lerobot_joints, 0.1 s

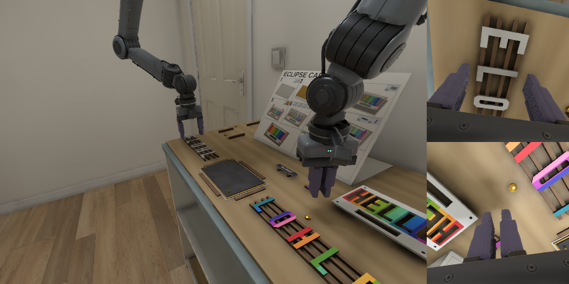R joints -29 76 -79 104 22 -24 40, -67 -429 67, 4 2 -100, -61 80 -1, 13. L joints -5 40 -80 109 -4 -68 -27, 63 120 51, 0 0 -100, 92 -39 0, 74. Torso joints 757. Base. Camera -481 -520 348, 67 64 -38, 66 -75 -8
{"right_j1.pos": -29.1, "right_j2.pos": 76.2, "right_j3.pos": -78.6, "right_j4.pos": 104.2, "right_j5.pos": 22.4, "right_j6.pos": -24.0, "right_j7.pos": 40.0, "right_grip.pos": 14, "left_j1.pos": -4.7, "left_j2.pos": 40.3, "left_j3.pos": -80.4, "left_j4.pos": 108.9, "left_j5.pos": -3.8, "left_j6.pos": -68.3, "left_j7.pos": -26.7, "left_grip.pos": 79, "t1.pos": 757.0, "forward.pos": 0.0, "left.pos": 0.0, "turn_left.pos": 0.0}

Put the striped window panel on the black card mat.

{"right_j1.pos": -28.3, "right_j2.pos": 78.3, "right_j3.pos": -78.9, "right_j4.pos": 101.7, "right_j5.pos": 20.3, "right_j6.pos": -20.2, "right_j7.pos": 34.3, "right_grip.pos": 14, "left_j1.pos": -4.7, "left_j2.pos": 40.2, "left_j3.pos": -80.4, "left_j4.pos": 108.9, "left_j5.pos": -3.9, "left_j6.pos": -68.4, "left_j7.pos": -26.7, "left_grip.pos": 79, "t1.pos": 756.9, "forward.pos": -0.1, "left.pos": 0.1, "turn_left.pos": 0.0}
